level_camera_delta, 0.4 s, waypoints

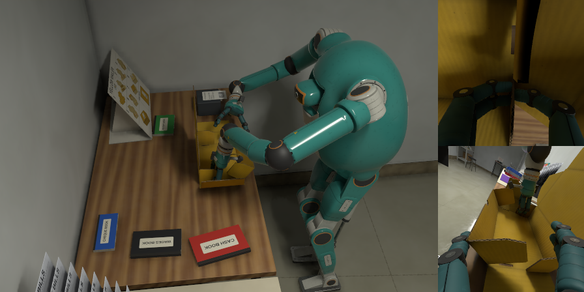R 27 1150 1572, -11 28 -95, -87 -49 -5, 126, tips 0 -75 145, 12 74 147, -12 74 146. L -50 1215 1327, -28 96 -1, 8 2 -100, 0, tips 0 10 128, 12 -5 130, -12 -5 129. Base. Camera 1238, -2 62 78, 100 3 0

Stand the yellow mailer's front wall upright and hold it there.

R458506497502500475500t500500500i500500500m500501500 L501510500500500499500t500486491i500512492m500512492 B500500500
